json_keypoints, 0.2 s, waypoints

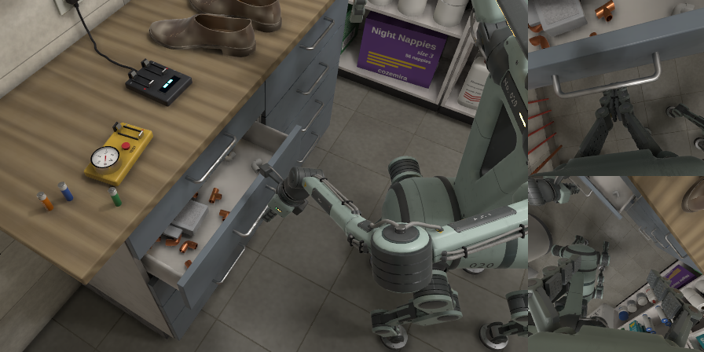R 425 -227 1058, 0 0 -100, 0 -100 0, 116. L 605 22 608, 34 -20 -92, -51 -86 0, 0. Camera 601 659 1631, 1 -60 -80, -100 -1 -1
{"right": {"points": [424.6, -227.0, 1178.2, 424.9, -159.0, 1058.2, 424.7, -295.0, 1058.2]}, "left": {"points": [564.4, 45.7, 718.7, 600.0, 13.2, 608.3, 610.1, 30.5, 608.3]}}

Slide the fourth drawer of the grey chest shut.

{"right": {"points": [424.8, -227.2, 1177.8, 425.0, -159.2, 1057.8, 424.7, -295.2, 1057.8]}, "left": {"points": [596.4, 27.6, 713.0, 643.3, -11.9, 609.4, 653.6, 5.6, 609.3]}}
